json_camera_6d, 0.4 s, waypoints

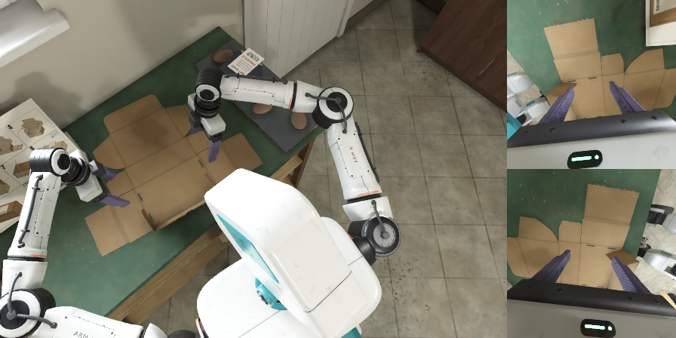R -154 -76 1037, -18 49 85, 53 78 -33, 103. L -392 59 977, 18 29 94, -53 -78 34, 88. Base. Camera 1052, 1 -39 -92
{"right": {"position": [-0.154, -0.076, 1.037], "rotation": [0.829, -0.388, 0.403, 0.528, 0.781, -0.334], "gripper": 0.103}, "left": {"position": [-0.392, 0.059, 0.977], "rotation": [-0.831, 0.556, -0.010, -0.526, -0.779, 0.341], "gripper": 0.088}, "base": [0.000, 0.000, 0.000]}

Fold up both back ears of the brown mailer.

{"right": {"position": [-0.134, -0.134, 1.105], "rotation": [0.834, -0.384, 0.397, 0.521, 0.787, -0.332], "gripper": 0.038}, "left": {"position": [-0.472, 0.066, 1.017], "rotation": [-0.833, 0.553, -0.017, -0.528, -0.784, 0.326], "gripper": 0.048}, "base": [0.000, 0.000, 0.000]}
